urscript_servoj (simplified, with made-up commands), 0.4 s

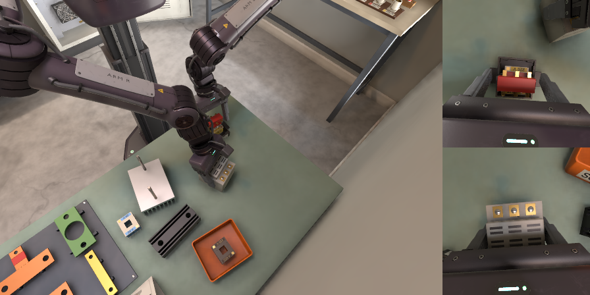R joints 87 11 -123 80 -40 -15 -46, 558 4 902, 36 16 -92, 42 -91 0, 80. L joints 77 32 -109 114 -66 -42 -10, 413 91 921, 37 0 -93, 4 -100 1, 86. Torso joints 850. Base. Camera 782 -180 1568, -38 32 -87, 58 81 4
right: servoj([1.5185, 0.1916, -2.1428, 1.4035, -0.7021, -0.2548, -0.8027])
right: rq_move(69)
left: servoj([1.3401, 0.5577, -1.9028, 1.9907, -1.1459, -0.7401, -0.1728])
left: rq_move(56)
set_torso([0.850])
set_base([0.000, 0.000, 0.0000])

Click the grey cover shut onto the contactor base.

right: servoj([1.5430, 0.2017, -2.1312, 1.4319, -0.7240, -0.2528, -0.7886])
right: rq_move(94)
left: servoj([1.3741, 0.5576, -1.9060, 2.0226, -1.1766, -0.7212, -0.1294])
set_torso([0.848])
set_base([0.000, 0.000, -0.0002])
